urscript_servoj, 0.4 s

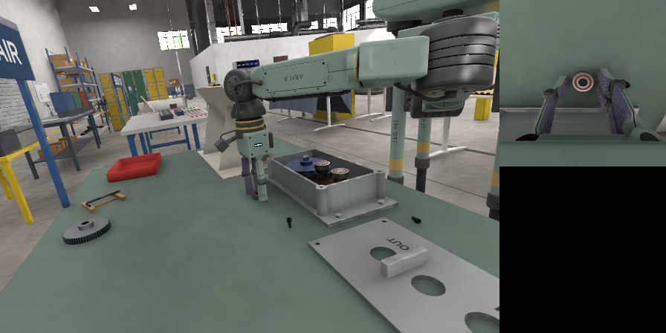R joints -25 105 88 102 75 88 -55, 671 -228 880, 0 0 -100, -37 -93 0, 50. Torso joints 614. Base. Camera 1068 248 1139, -60 -74 -30, -75 65 -12
servoj([-0.4390, 1.8311, 1.5437, 1.7819, 1.3117, 1.5405, -0.9623])
rq_move(148)
set_torso([0.614])
set_base([0.000, 0.000, 0.0000])

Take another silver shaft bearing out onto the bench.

servoj([-0.4381, 1.8562, 1.4866, 1.7560, 1.2761, 1.5964, -0.9537])
